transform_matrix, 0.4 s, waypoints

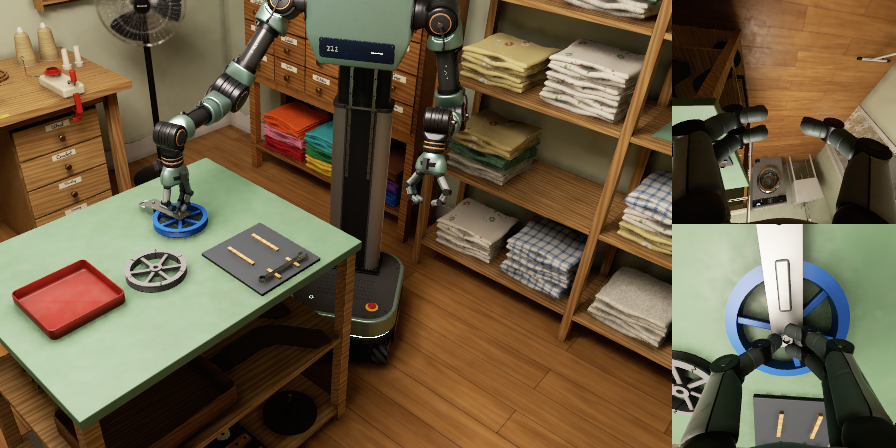R 526 -438 59, 0 0 -100, -93 38 -1, 2, tips 0 -11 145, 12 9 147, -12 8 146. L 442 272 137, 38 0 -93, 42 89 17, 32, tips 0 25 129, 12 -24 131, -12 -24 130. Base. Camera 1990 300 1087, -82 -15 -56, -20 98 4
right matrix: -0.376 -0.927 0.004 0.526 -0.927 0.376 -0.004 -0.438 0.002 -0.005 -1.000 0.059; gripper: 0.002; thumb: 0.000 -0.011 0.145; index: 0.012 0.009 0.147; middle: -0.012 0.008 0.146
left matrix: -0.825 0.420 0.379 0.442 0.453 0.891 -0.002 0.272 -0.339 0.170 -0.925 0.137; gripper: 0.032; thumb: 0.000 0.025 0.129; index: 0.012 -0.024 0.131; middle: -0.012 -0.024 0.130
base: 0.000 0.000 0.000

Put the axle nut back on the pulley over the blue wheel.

right matrix: -0.375 -0.927 0.004 0.526 -0.927 0.375 -0.004 -0.438 0.002 -0.005 -1.000 0.055; gripper: 0.000; thumb: 0.000 -0.006 0.143; index: 0.012 0.006 0.146; middle: -0.012 0.003 0.144
left thumb: 0.000 0.025 0.130; index: 0.012 -0.024 0.130
